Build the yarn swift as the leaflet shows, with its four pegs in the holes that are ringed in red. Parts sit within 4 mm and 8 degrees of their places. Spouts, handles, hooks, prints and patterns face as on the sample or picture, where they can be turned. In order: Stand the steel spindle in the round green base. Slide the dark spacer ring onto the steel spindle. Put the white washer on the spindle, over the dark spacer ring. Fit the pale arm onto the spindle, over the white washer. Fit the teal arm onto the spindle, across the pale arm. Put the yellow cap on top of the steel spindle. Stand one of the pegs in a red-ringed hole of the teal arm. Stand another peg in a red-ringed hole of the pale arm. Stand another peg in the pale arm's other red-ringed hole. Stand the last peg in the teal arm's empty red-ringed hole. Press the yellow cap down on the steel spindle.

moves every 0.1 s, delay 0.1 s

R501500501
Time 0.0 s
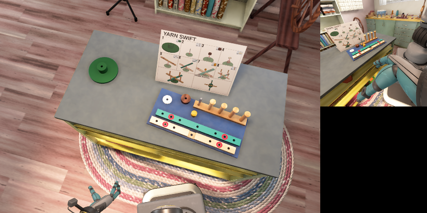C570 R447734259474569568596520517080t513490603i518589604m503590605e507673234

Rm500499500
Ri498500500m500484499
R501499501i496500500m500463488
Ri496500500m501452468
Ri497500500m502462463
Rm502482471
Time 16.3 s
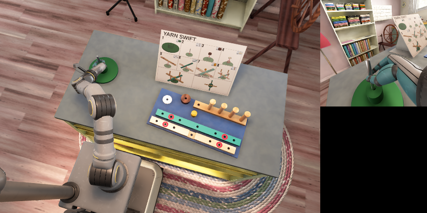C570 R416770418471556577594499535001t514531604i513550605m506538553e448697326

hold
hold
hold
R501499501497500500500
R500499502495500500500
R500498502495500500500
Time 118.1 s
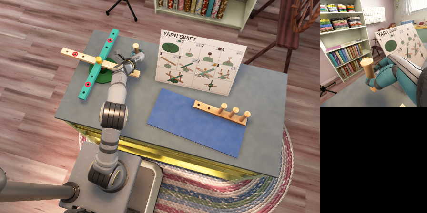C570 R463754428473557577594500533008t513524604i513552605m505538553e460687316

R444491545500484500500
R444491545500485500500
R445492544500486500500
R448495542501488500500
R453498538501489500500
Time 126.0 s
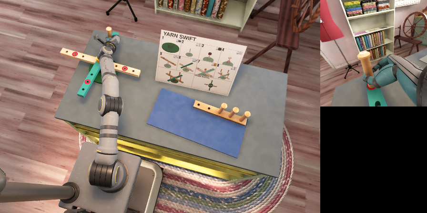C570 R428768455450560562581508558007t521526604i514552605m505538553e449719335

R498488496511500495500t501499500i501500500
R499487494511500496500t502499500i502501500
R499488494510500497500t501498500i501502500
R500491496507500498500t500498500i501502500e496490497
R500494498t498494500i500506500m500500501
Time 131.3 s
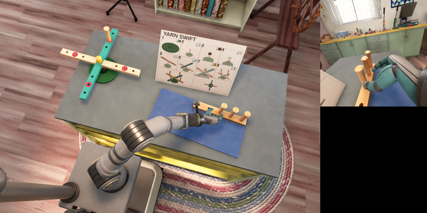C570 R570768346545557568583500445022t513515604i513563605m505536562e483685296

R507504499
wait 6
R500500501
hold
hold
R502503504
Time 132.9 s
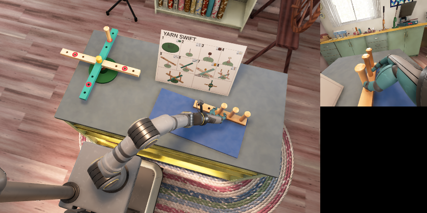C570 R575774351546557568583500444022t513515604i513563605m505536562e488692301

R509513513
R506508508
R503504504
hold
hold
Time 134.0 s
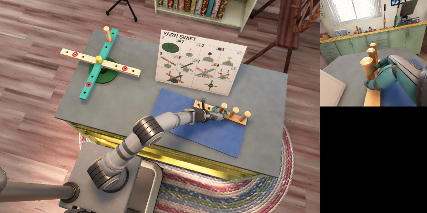C570 R577778355546557568583500444014t513520604i513558605m505536562e490697304

Rt500503500i500496500
Rt500503500i500496500
Rt499504500i500496500
hold
Rt500504499i501495499
Rt501512496i502487495m500500498
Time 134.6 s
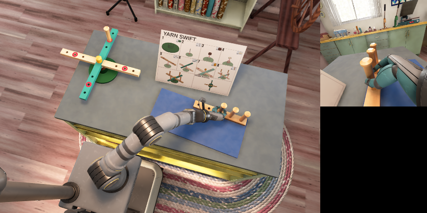C570 R577778355546557568583500444009t513524605i513554606m505536562e490697304

Rt502520493i503480492m500500497
Rt502521492i503479491
Rt503522492m500500497
Rt502518494i503483494m500500497
Rt501511497i502489497
Rt501508498i501491498m500500497
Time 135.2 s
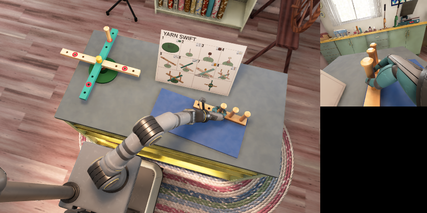C570 R577778355546557568583500444007t513525604i513553605m506537558e490697304

hold
Rm500500497
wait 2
Rm500501498
R500497501
R500494501
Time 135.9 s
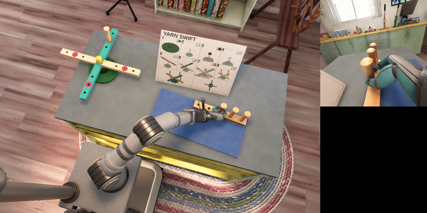C570 R578778355546557568583500444008t513524604i513553605m506537553e490697304

R500488500
R500484500
R500480500
R500479500
R500483500
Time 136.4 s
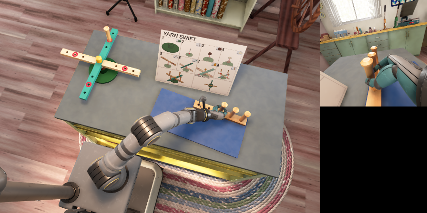C570 R578773355546557568583500444008t513524604i513553605m506538552e488694303

R500487500
hold
R500496500
hold
hold
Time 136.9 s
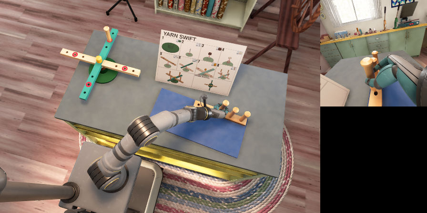C570 R578768355546557568583500444008t513524604i513553605m506538552e486692302

hold
R495499502500499500500
R489497504500498500500
R477494509500496500500
R465492513500494500500
R452490519500492500500
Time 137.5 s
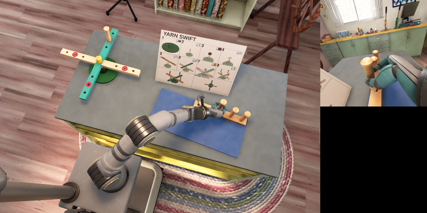C570 R573767356544557569584500446008t513524604i513553605m506538552e485690302

R443488522500490500500
R437488525500489500500
R435488526500488500500t502512497i502488496
R434489527500488500500t502514496i502486495
R435489527500489500500t502516495i503484494
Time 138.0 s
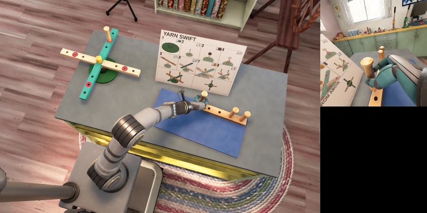C570 R546762366533557575592500460008t513525604i513553605m506538552e473680299

R434489527500489500500t502518494i503482493
R435489527500489500500t502516495i503484494
R434489527500488500500t501509497i501491497
R435488527500489501500
R435488527500489501500t501509498
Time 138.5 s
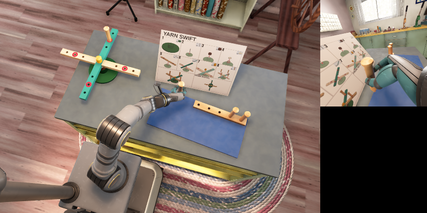C570 R519758377521557579597500475008t513524604i513553605m506538552e463675297

R435487527500489500500
R435487526500488500500
R434486526500488500500
R435485526500488500500
R435485526500488500500
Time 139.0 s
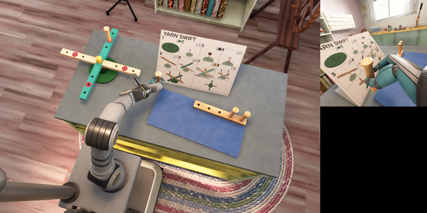C570 R494753386509557582599500489008t513524604i513552605m506538552e456673295

R435484526500488500500
R435484526500488501500
R435484525500487501500e493500502
R435485525500487500500e495502504
R435485525500487500500e495503507
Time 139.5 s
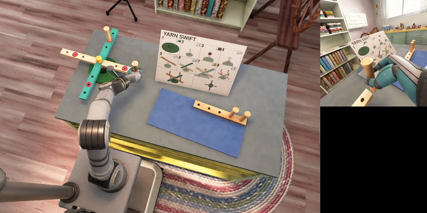C570 R464746396494557582600500507008t513524604i513552605m506538552e451673295

R435486525500487500500i501491497
R434486526500487500500
R434488526500487500500t501511497
R434490527500486500500t501510497
R435493527500486501500t501512497i502489497
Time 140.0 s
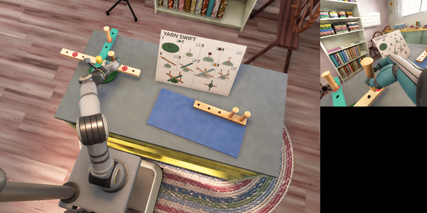C570 R436741406480558579597500525008t513524604i513553605m506538552e448675300

R435496527500486501500t501514496i502487496
R435498528500487501500t502516495i503484494
R436502529500487500500t502518494i503482493
R436506530501487500500t502520493i504480492
R438511530501487500500t502521492i503479491
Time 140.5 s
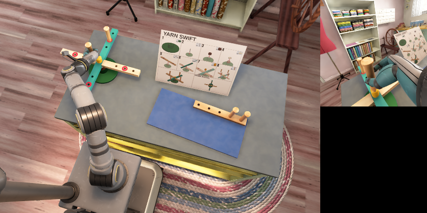C570 R409741417465558574591500542007t513525604i514552605m506538552e443683312

R439515530501487500500
R444519529500488500500t504520492i497479490
R451522526500490500500
R463522521500492501500t511517494i492480490
R474521515501494501500t513519493i500480491
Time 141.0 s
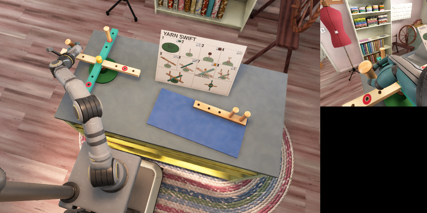C570 R385749427454558567583500556006t510525604i514551605m506538552e434697324

R486516509t510522492i503481492
R494511504t505519493i502485494
Rt499512497i499490497
R500502500t500509498i493491497
Ri497491497
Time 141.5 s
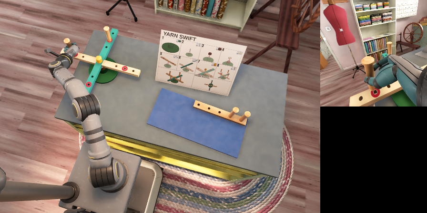C570 R381754430452557566581500558007t517525604i513553605m506538552e432701326

Ri500492497
Rt500509497
hold
hold
hold
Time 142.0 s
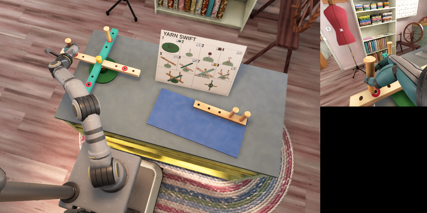C570 R381754430452557567581500559007t517525604i513553605m506538552e432701326

Rt498508498
hold
R502499499
hold
hold
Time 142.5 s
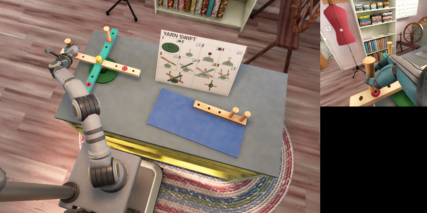C570 R381754430452557567581500559008t515525604i513553605m506538552e432701326

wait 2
R501499500500500497500
R501498500499500493500
R501498500499500490500
R501498500499500490500
R501499500500500493500
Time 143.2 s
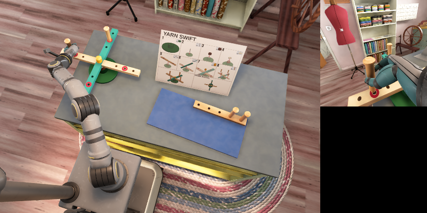C570 R382753430455560566581496559008t515525604i513553605m506538552e431702326

hold
hold
hold
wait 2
Rt499509498i502491498
hold
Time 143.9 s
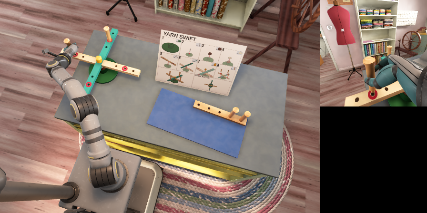C570 R382753430459563566580490559008t515525604i513553605m506538552e430702326

hold
R501500500
R500502500
R500504500499500501500
R500506500
